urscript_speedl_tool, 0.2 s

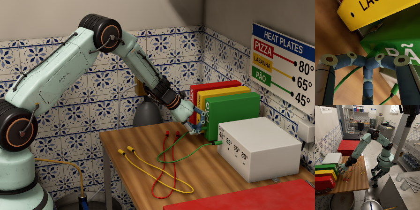R 156 761 1651, 64 75 20, 61 -33 -72, 1, tips 0 -10 133, 3 2 129, -9 6 134. Base. Camera 817, 0 37 93, 100 0 0

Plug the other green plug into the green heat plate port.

speedl(in_tool([-0.003, -0.003, -0.004, 0.00, 0.00, 0.00]), a=5)
rq_move(255)
set_thumb([0.000, -0.016, 0.021])
set_index([0.022, 0.013, 0.025])
set_middle([-0.026, 0.014, 0.031])
set_base([0.000, 0.000, 0.00])
